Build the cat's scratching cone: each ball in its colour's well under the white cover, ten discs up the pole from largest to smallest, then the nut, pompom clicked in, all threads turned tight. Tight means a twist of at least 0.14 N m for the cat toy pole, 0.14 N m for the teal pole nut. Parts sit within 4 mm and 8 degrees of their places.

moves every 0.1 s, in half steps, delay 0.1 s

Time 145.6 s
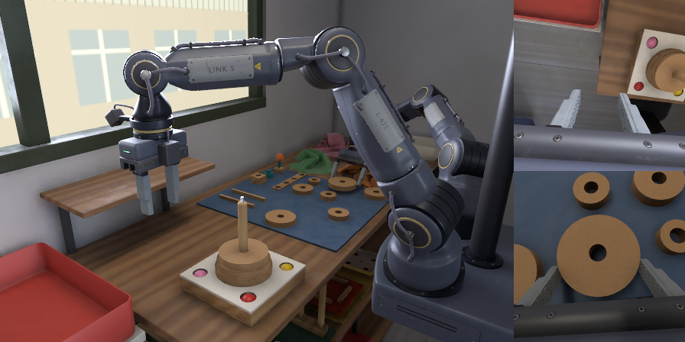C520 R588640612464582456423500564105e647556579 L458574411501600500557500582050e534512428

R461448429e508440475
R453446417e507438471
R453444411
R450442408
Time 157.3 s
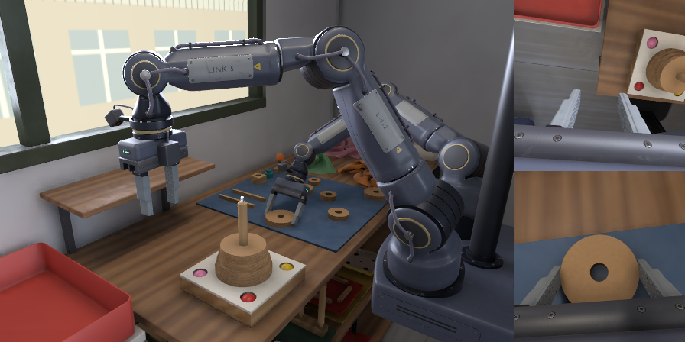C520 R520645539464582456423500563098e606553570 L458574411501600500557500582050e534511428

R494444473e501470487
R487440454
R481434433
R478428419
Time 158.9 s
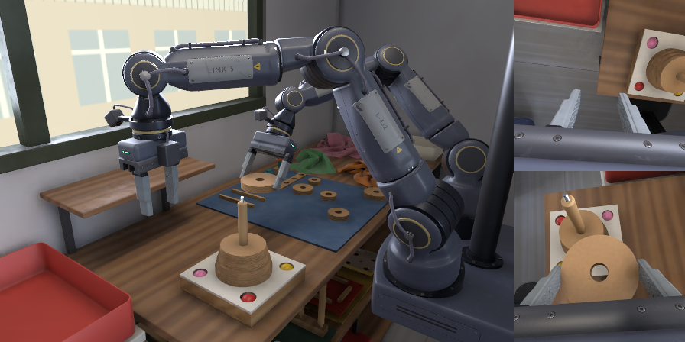C520 R501590483464582456423500563098e594522536 L458574411501600500557500582050e534511428

R470466407e458508442
R470494407e454514441
R476514418e457518446
R483520437
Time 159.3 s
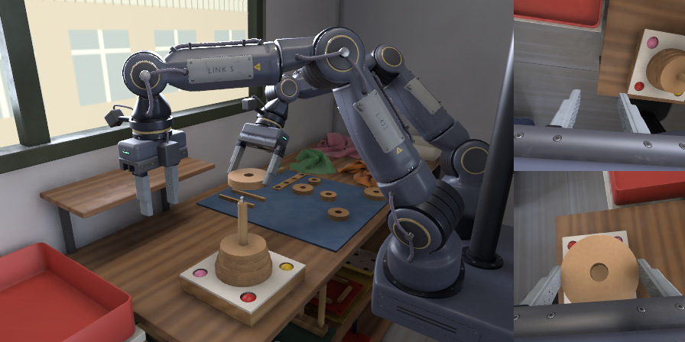C520 R495583464464582456423500563098e586523524 L458574411501600500557500582050e534512428

R492514467
hold
hold
hold
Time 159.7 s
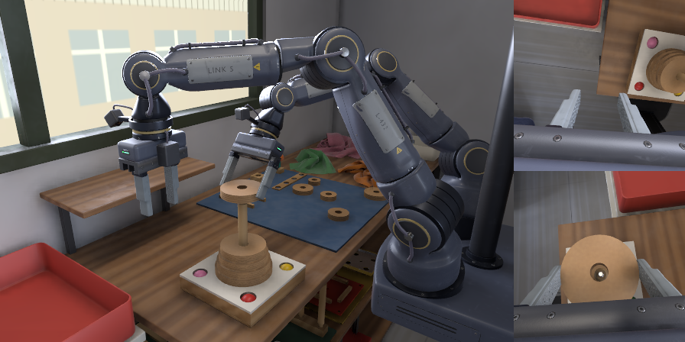C520 R492586456463582456423500564098e582525518 L458574411501600500557500582050e534511428

hold
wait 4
R503514503
R503530503
R503544503
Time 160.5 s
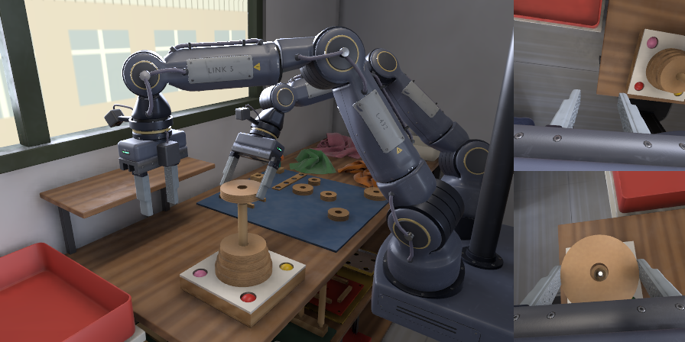C520 R492586456463582456423500564098e582525519 L458574411501600500557500582050e534511428

R502550501
R503572500500500500500
R503592500
R504596501
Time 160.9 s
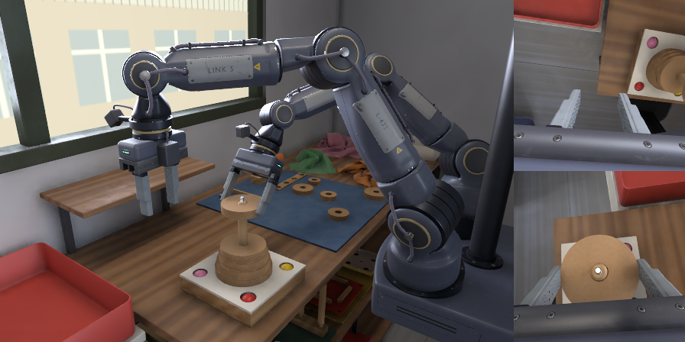C520 R492598456463582456423500564098e579528519 L458574411501600500557500582050e534511428

R504584501e473538506
R504562501e479532506
R503536500e487520502
R503516500
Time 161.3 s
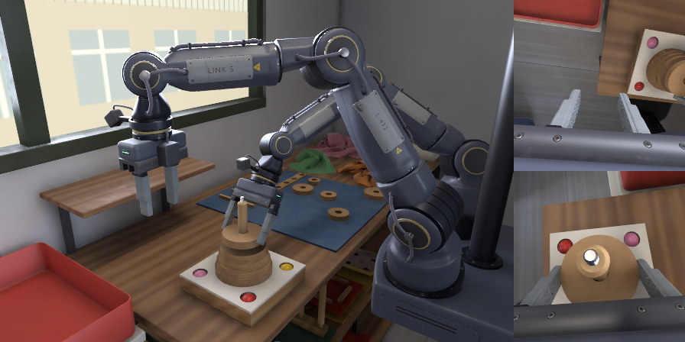C520 R492615456464582456423500564098e574535520 L458574411501600500557500582050e534512428

hold
hold
R502498501500500500512
hold
hold
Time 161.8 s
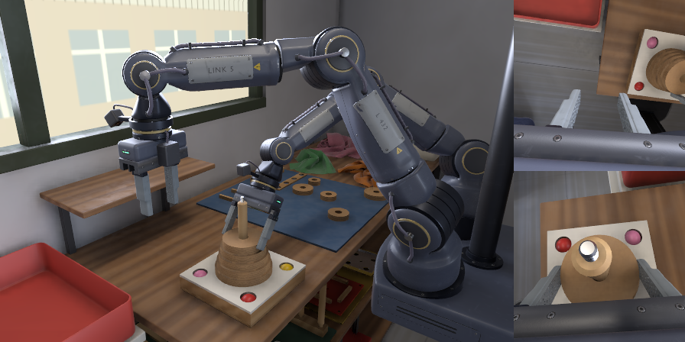C520 R492618456463582456423500564098e574536520 L458574411501600500557500582050e534512428

hold
hold
hold
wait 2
R515488516
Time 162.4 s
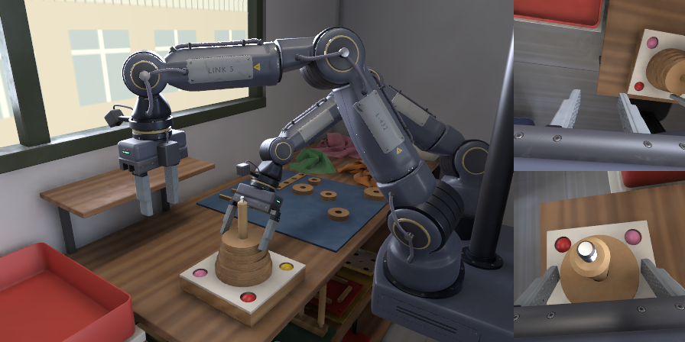C520 R492618456463582456423500564110e574536520 L458574411501600500557500582050e534512428

R530480532
R544482549
R555492559
R566502571500502500500
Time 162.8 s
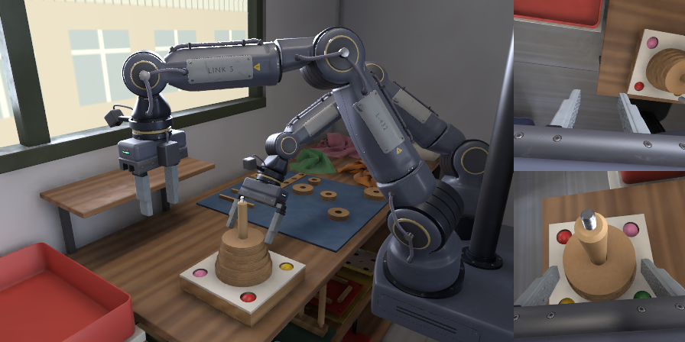C520 R497615462463582456423500564110e578532525 L458574411501600500557499582050e534512428

R573508577e556480567
R579512583e560484571
R579512583e564488569
R579512583500502500500e568490565
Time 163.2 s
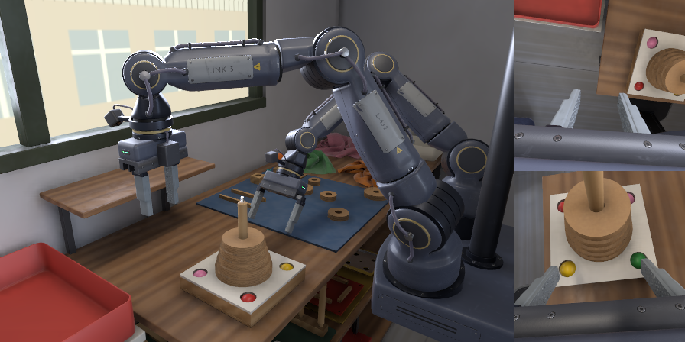C520 R510617477463582456424500565110e589527537 L458574411501600500557499582050e534512428

R578512584
R578512584
R579512583500502497500
R578512581
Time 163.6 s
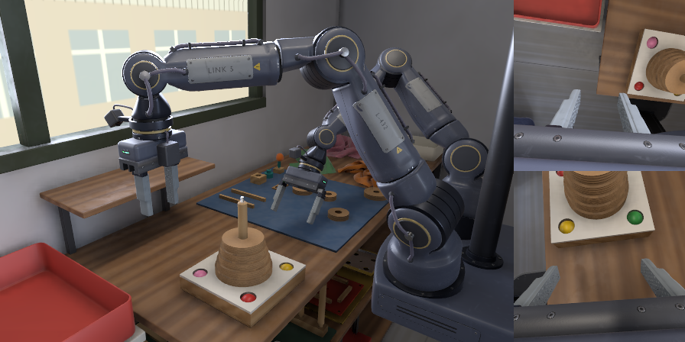C520 R526619494462582457424499565110e604525550 L458574411501600500557499582050e534512428

R578512581e584510552
R578514584500500500500
R576514583500502500500
R576512580
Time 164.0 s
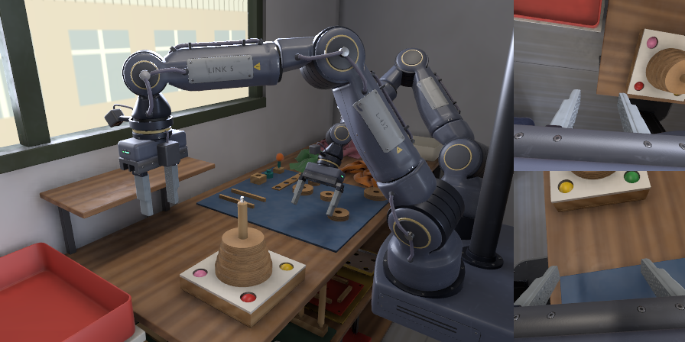C520 R542622511462582457425500566110e622526560 L458574411501600500557499582050e534511428

R578512581
R576514580500502500500e591518521
R578514584
R576514583
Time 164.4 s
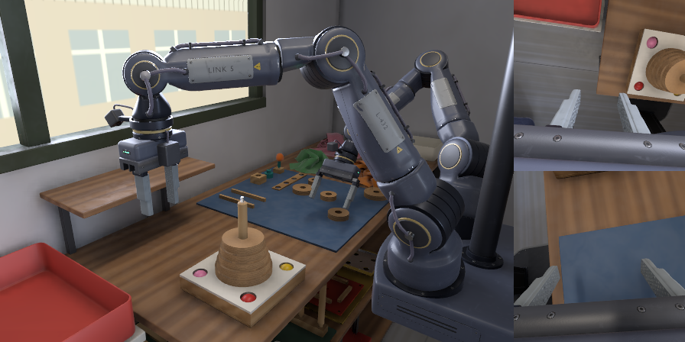C520 R557625528461582458426500567110e641529565 L458574411501600500557499582050e534512428

R575512581
R575514581500502500500e572514497
R575514581e569516494
R578516581e561518495
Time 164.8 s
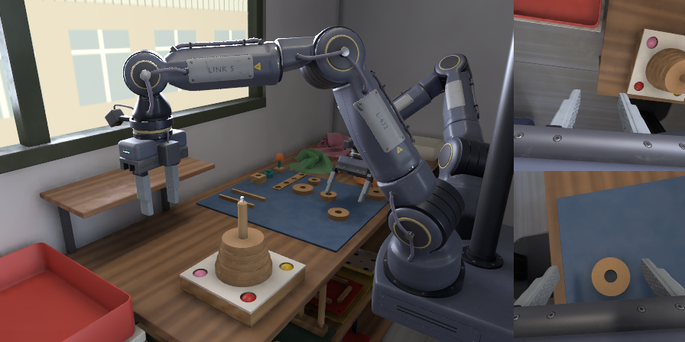C520 R573627544461582458427499568110e658531565 L458574411501600500557500582050e534512428

R576514583501502498500e556516493
R575516581
R576518583
R573518580500502500500
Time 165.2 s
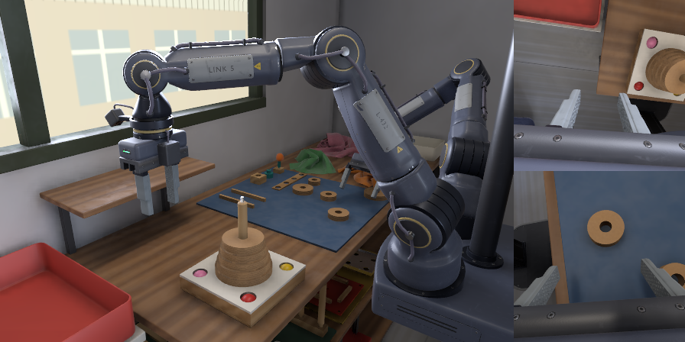C520 R589631562460582459427499569110e670535563 L458574411501600500557500582050e534511428

R575520581e534530503
R575524581e530538508
R571526580500502500500e525540511
R558522567e515534510
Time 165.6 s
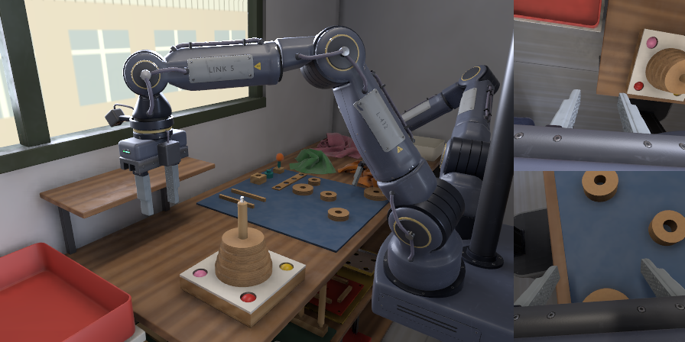C520 R604635578460582459428499569110e677540564 L458574411501600500557500582050e534511428

R543516548e511526509
R526508525
R511502509
hold
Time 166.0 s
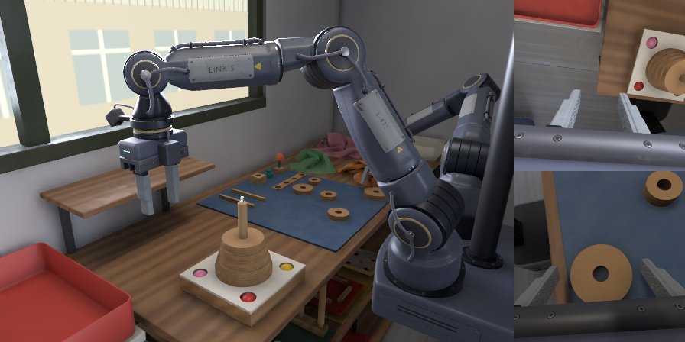C520 R613639589459582459429500570110e680546565 L458574411501600500557500582050e534511428

hold
hold
hold
R500498497
R498498496
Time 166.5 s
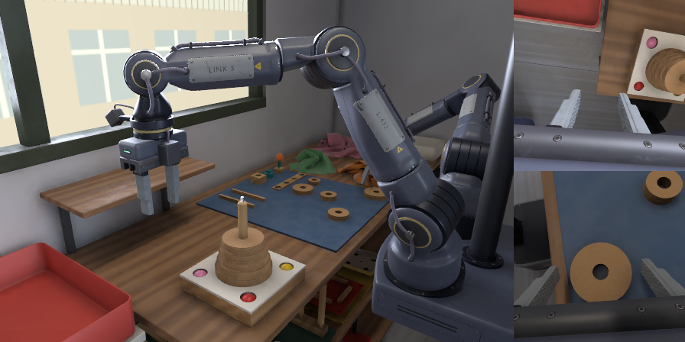C520 R613639589460582459429500570110e680546565 L458574411501600500557500582050e534511428

hold
hold
hold
R500510500
R498522499
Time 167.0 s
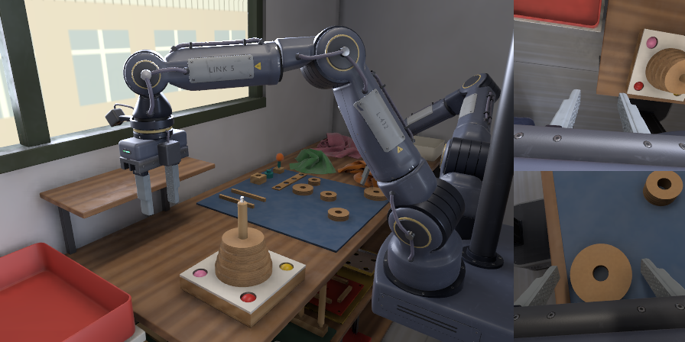C520 R613639589460582459429500570110e680546565 L458574411501600500557500582050e534511428

R498528499
R500526497
R501516498
hold
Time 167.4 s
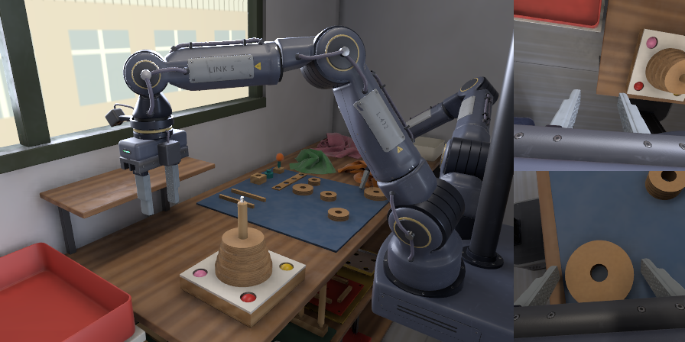C520 R612644589459582459429500570110e679549567 L458574411501600500557500582050e534511428

hold
R501498498500500500477
hold
hold
hold
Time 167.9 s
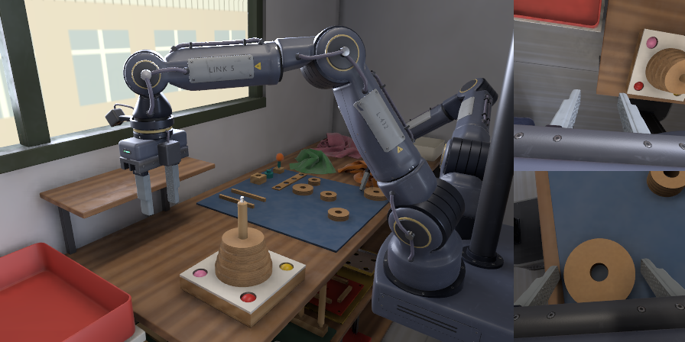C520 R612645589460582459429500570103e679550567 L458574411501600500557500582050e534511428

hold
hold
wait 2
R500480497
R497462495
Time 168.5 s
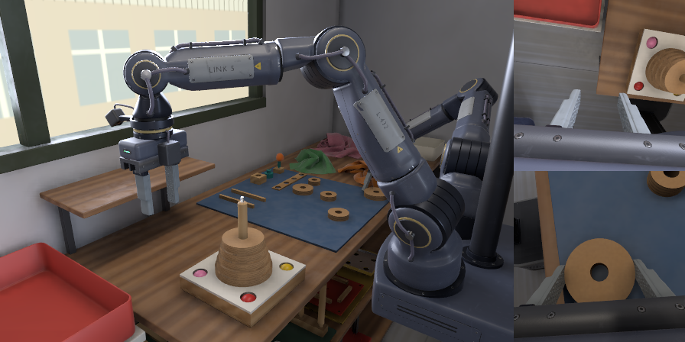C520 R612645589460582459429500570088e679550567 L458574411501600500557500582050e534511428

R482454479497500503500e501474487
R463456457493500505500e499480489
R443454437489500509500
R430454425488500511500
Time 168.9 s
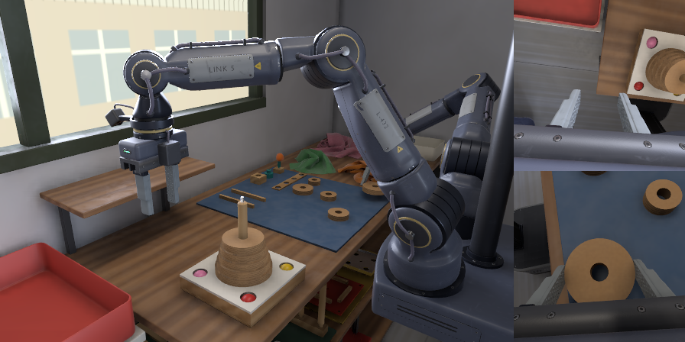C520 R609637585458580458429500570088e679545565 L458574411501600500557500582050e534511428

R422452419488500514500
R424452417488500514500e490488499
R427454420487500512500e490494502
R425452419487500512500e488496505
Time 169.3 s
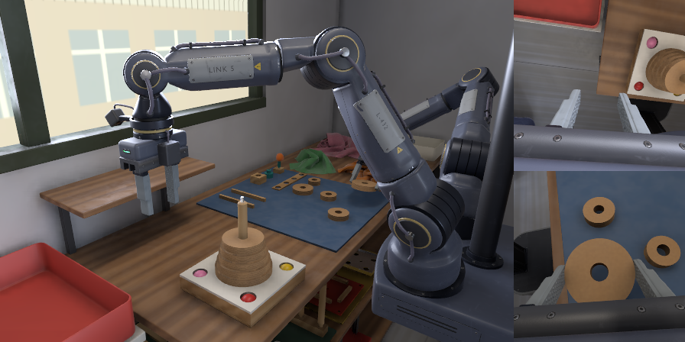C520 R594628570452573452429500570088e677541564 L458574411501600500557500582050e534512428

R427452420489500512500e482496505
R426452417489500512500
R428454418489500509500
R427454420491500508500
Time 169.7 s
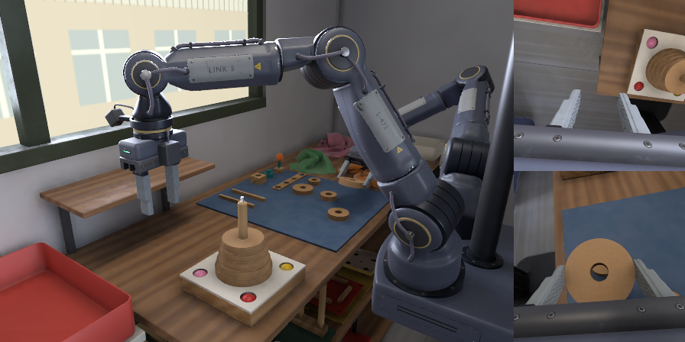C520 R578618553447565446429500570088e673539565 L458574411501600500557500582050e534512428

R428454421492500509500
R429454420493500508500e460496513
R429454417495500506500e453494512
R432456419495502506500e447490509
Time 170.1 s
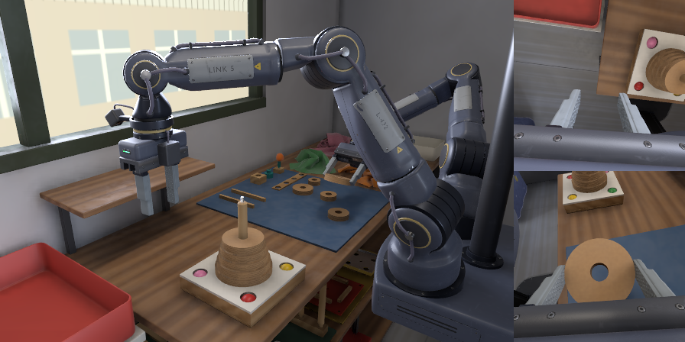C520 R563609537444559442429500570088e665537567 L458574411501600500557500582050e534512428

R432456419e438484504
R432456419497500503500
R431456418
R432456419499500504500
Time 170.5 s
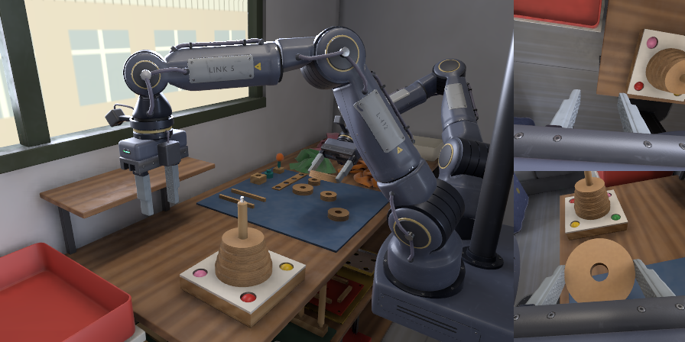C520 R548601520442556441429501570088e652534568 L458574411501600500557500582050e534512428

R434456418
R432456417
R432458419501500498500
R431460418
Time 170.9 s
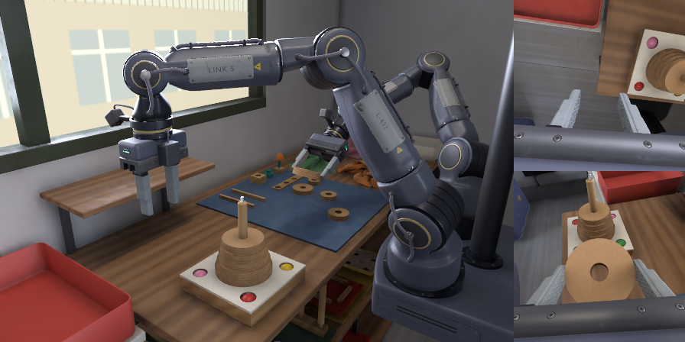C520 R534592504441555440429500570088e636528564 L458574411501600500557500582050e534512428

R432462419504502498500e417466446
R431466418505502497500
R431470418508500494500
R429476417509500492500
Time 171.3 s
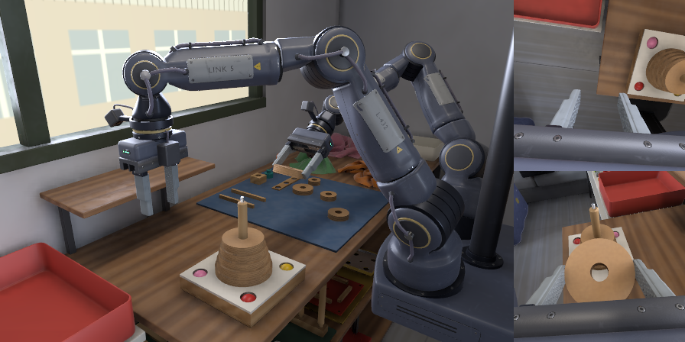C520 R520585487442557442429500570088e619520553 L458574411501600500557500582050e534511428

R431484418512500489500
R428494418516500485500
R428508421523500480500e413498387
R433518425525502477500
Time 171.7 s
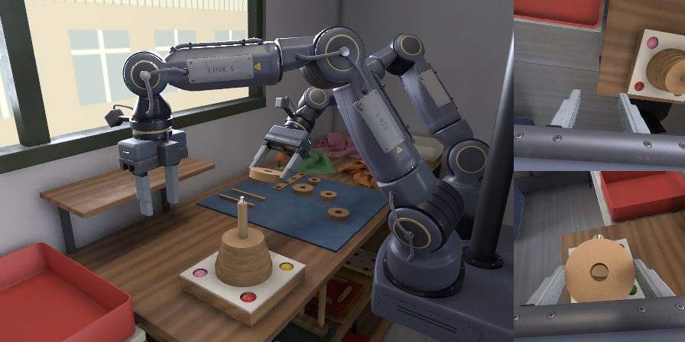C520 R505582470448566446428501570088e602515533 L458574411501600500557500582050e534511428

R446520440524502479500
R460514454519502485500
R479508479511500491500
R494502495
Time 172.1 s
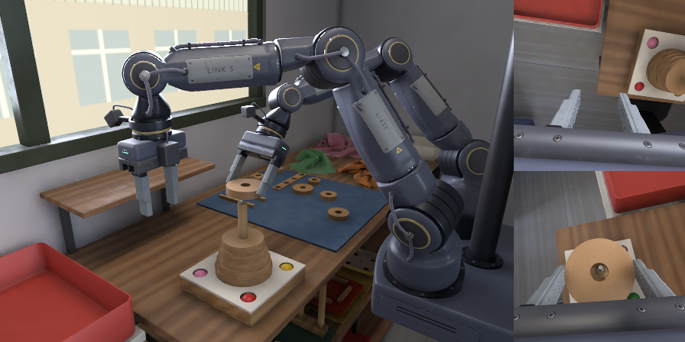C520 R493585457459581458429500570088e587518513 L458574411501600500557500582050e534511428

hold
hold
R503498500
hold
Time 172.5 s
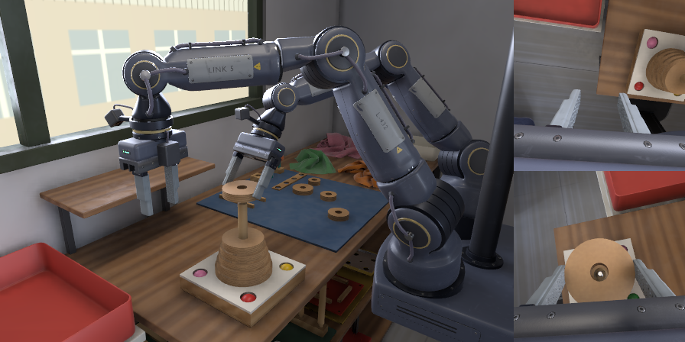C520 R492586456460582459429500570088e585519511 L458574411501600500557500582050e534511428

hold
R504498501
hold
R504498501
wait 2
R504512501
R503528503
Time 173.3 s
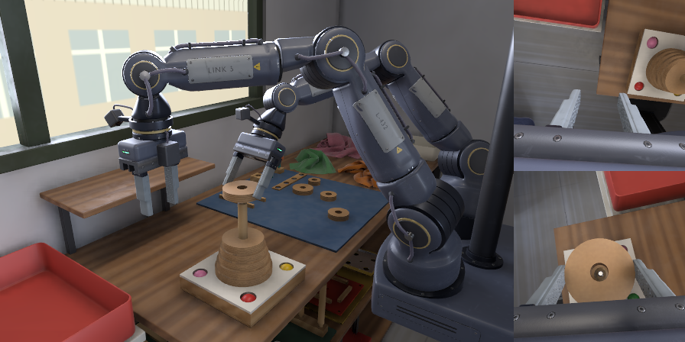C520 R492586456460582459429500570088e585519511 L458574411501600500557500582050e534511428

R503538503
R502540501
R503560500
R503578500
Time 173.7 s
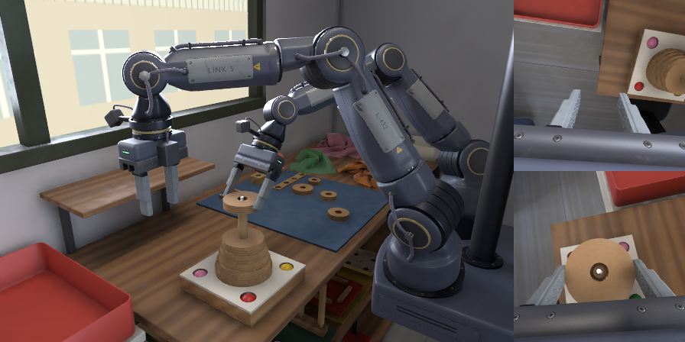C520 R492594456460582459429500570088e584521511 L458574411501600500557500582050e534511428

R503584500
R504572501e475530505
R504550501e482522505
R503530500e488516505
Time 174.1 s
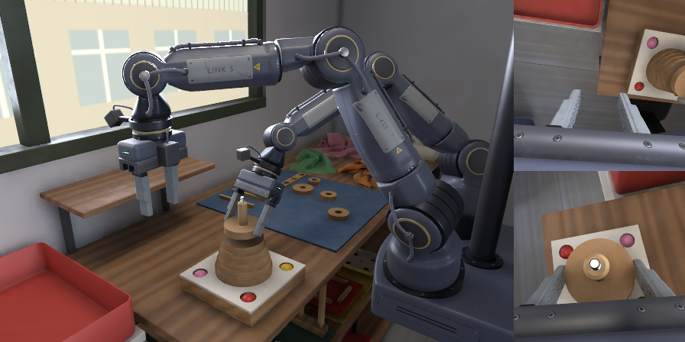C520 R492610456460582459429500570088e579526512 L458574411501600500557500582050e534511428

R503514500
hold
hold
R503498500500500500518
hold
